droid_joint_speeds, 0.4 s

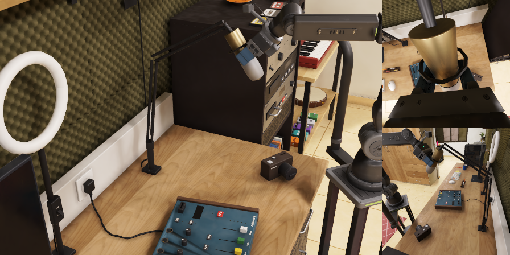R joints 25 -14 104 -18 49 27, 317 -245 1273, 49 -48 -73, -70 -71 0, 50. Camera 903 996 1817, -27 -82 -50, -95 32 -2

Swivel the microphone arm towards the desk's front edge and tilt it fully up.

[0.00, -0.02, 0.07, -0.02, -0.06, 0.01, 0.15]
